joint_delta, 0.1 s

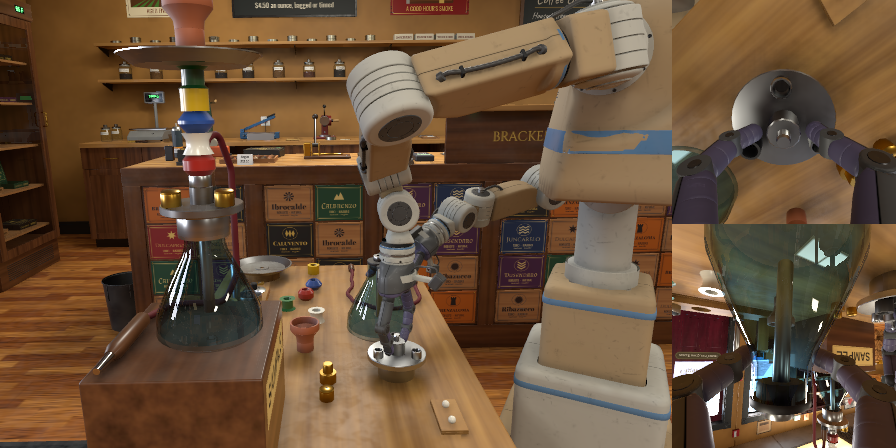R joints 22 0 -55 76 -14 -22 -73, 403 140 120, 45 77 -46, -86 50 0, 49, tips 0 -34 146, 0 32 146. L joints 78 42 -116 107 -59 -19 58, 304 294 64, -1 0 -100, 7 100 0, 38, tips 0 28 146, 0 -27 147. Torso joints 506. Base. Camera -4 1048 462, 48 -85 -22, -87 -49 -1

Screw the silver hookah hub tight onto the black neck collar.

R499499499497500501499485t500528492i500460484 L499500500498503498498500t500500500i500499500 B500500500
